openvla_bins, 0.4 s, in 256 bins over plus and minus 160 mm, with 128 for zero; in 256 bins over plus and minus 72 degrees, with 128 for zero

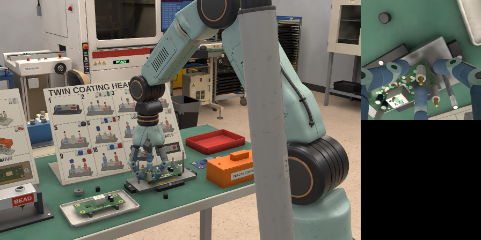R -89 152 1177, 0 96 29, -89 -13 44, 35, tips 0 -25 147, 22 13 146, -22 13 147. Base. Camera 1394, 0 -96 -29

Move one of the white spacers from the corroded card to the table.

128 128 128 128 128 128 37 128 132 128 125 126 128 131 127 128 128 128 128
